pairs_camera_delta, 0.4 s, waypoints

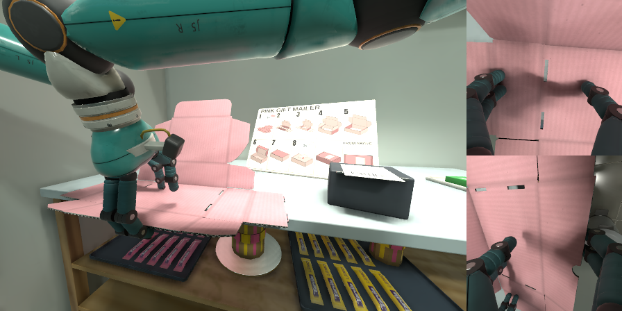R -129 83 270, 10 84 53, -20 54 -82, 77, tips 0 -47 146, 12 48 147, -12 47 147. L -248 71 419, 3 93 35, 97 5 -22, 103, tips 0 60 146, 12 -60 147, -12 -61 146. Base. Head 14 8. Camera 947, 0 -99 -14

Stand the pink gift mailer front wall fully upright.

R: position x=+6 y=-48 z=+22 rotation rx=+0.0 ry=+0.1 rz=+0.1 grip=-2 thumb thumb_x=+0 thumb_y=+0 thumb_z=+0 index index_x=+0 index_y=-2 index_z=+0 middle middle_x=+0 middle_y=-2 middle_z=-1 | L: position x=-1 y=+17 z=+2 rotation rx=-0.3 ry=-0.8 rz=+2.4 grip=+3 thumb thumb_x=+0 thumb_y=+5 thumb_z=+1 index index_x=+0 index_y=+0 index_z=+0 middle middle_x=+0 middle_y=+2 middle_z=+1 | base forward=+0 left=+0 turn_left=+0.0
